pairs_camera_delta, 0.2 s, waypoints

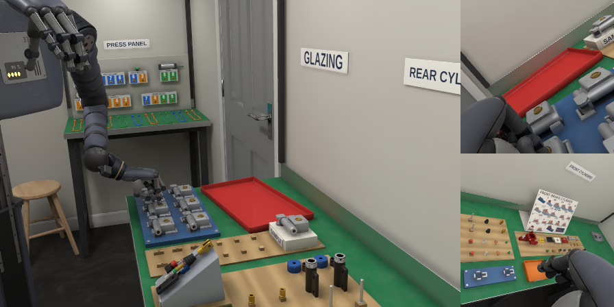R -283 -145 746, 4 96 27, 90 9 -43, 96, tips 15 -12 123, 21 106 124, 4 106 125, -13 107 122, -28 104 102. L -220 146 1400, 40 88 26, -88 44 -16, 0, tips 21 -44 80, 17 -49 125, 6 -44 74, -10 -40 66, -23 -39 60. Base. Camera 566, -3 -96 -27

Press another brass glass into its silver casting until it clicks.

R: position x=+5 y=+0 z=+1 rotation rx=-0.1 ry=+0.0 rz=+0.3 | L: position x=+2 y=+17 z=+6 rotation rx=+0.1 ry=-0.3 rz=+1.5 thumb thumb_x=+0 thumb_y=+0 thumb_z=+0 index index_x=+0 index_y=+1 index_z=+0 middle middle_x=+0 middle_y=+0 middle_z=+0 ring ring_x=+0 ring_y=+0 ring_z=+0 little little_x=+1 little_y=+0 little_z=+0 | base forward=+1 left=+0 turn_left=+0.0
